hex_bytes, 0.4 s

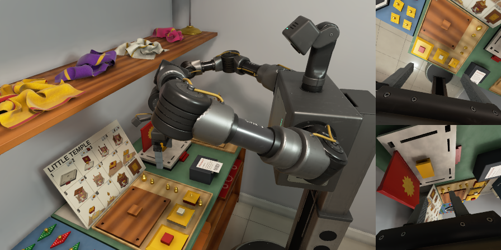R -90 676 1214, -27 80 -54, 90 1 -43, 50. L -80 530 698, 0 100 0, 19 0 98, 110. Base. Camera 884, 0 51 86, 100 0 0

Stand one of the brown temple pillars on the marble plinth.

ABFB746778018437FC8C8800800800800800800000800800800
